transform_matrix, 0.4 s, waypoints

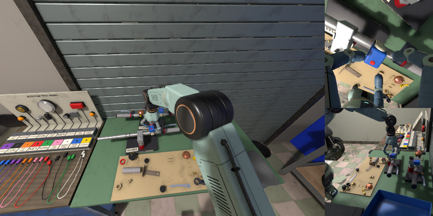R 537 257 179, 2 3 -100, 12 -99 -2, 55, tips 0 -35 137, 31 18 137, -31 18 137. Base. Camera 57 207 740, 77 -2 -64, -3 -100 0
matrix: 0.993 0.115 0.017 0.537 0.115 -0.993 0.027 0.257 0.020 -0.025 -0.999 0.179; gripper: 0.055; thumb: 0.000 -0.035 0.137; index: 0.031 0.018 0.137; middle: -0.031 0.018 0.137
base: 0.000 0.000 0.000

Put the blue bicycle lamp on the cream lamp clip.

matrix: 0.993 0.115 0.015 0.537 0.115 -0.993 0.026 0.256 0.018 -0.024 -1.000 0.187; gripper: 0.061; thumb: 0.000 -0.042 0.141; index: 0.036 0.021 0.141; middle: -0.037 0.021 0.141
